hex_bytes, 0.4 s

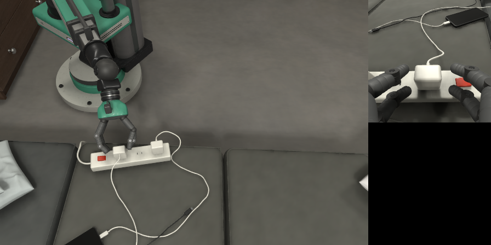R -210 824 475, 14 60 -79, -99 1 -17, 57, tips 19 -36 146, 18 37 146, -18 36 146, -18 -36 146. Camera 893, 0 82 57, 100 0 0

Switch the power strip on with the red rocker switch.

883A2D68A7FB98B7EF86B800800800800800800800800800800800800
